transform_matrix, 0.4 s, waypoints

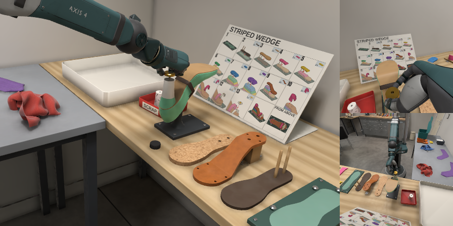R 765 -78 997, 56 43 -71, 61 -79 0, 16, tips 15 23 124, 15 65 126, 6 44 63. Camera -38 -565 1326, 77 46 -44, 54 -84 8
matrix: 0.558 0.610 0.563 0.765 0.432 -0.792 0.430 -0.078 0.708 0.003 -0.706 0.997; gripper: 0.016; thumb: 0.015 0.023 0.124; index: 0.015 0.065 0.126; middle: 0.006 0.044 0.063

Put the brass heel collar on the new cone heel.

matrix: 0.559 0.609 0.563 0.766 0.432 -0.794 0.428 -0.080 0.708 0.004 -0.707 0.997; gripper: 0.002; thumb: 0.016 0.036 0.122; index: 0.017 0.052 0.122
